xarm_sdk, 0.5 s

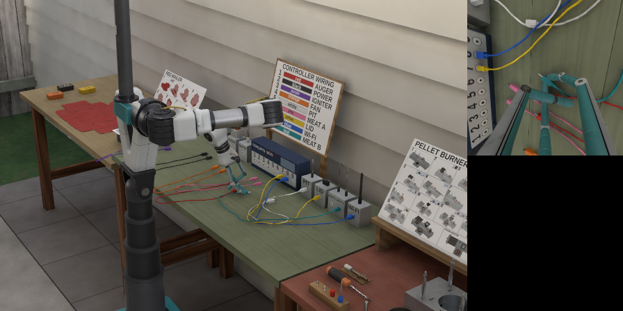R 461 -19 17, 38 -18 -91, -82 38 -42, 38, tips 0 54 154, 10 5 201, -10 5 201. Base. Camera -908 -2318 1330, 46 80 -40, 87 -50 0
arm.set_servo_cartesian([461.4, -19.0, 17.2, -155.1, 0.0, -114.8])
arm.set_gripper_position(185)
arm.move_thumb(0.0, 53.6, 154.5)
arm.move_index(10.3, 5.3, 201.1)
arm.move_middle(-9.8, 5.1, 200.9)
base.move(0.0, 0.0, 0.0)

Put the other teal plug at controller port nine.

arm.set_servo_cartesian([458.3, -18.2, 56.8, -155.3, 0.1, -110.5])
arm.set_gripper_position(113)
arm.move_thumb(0.0, 53.2, 154.6)
arm.move_index(-5.4, 4.5, 196.1)
arm.move_middle(5.8, 4.2, 195.9)
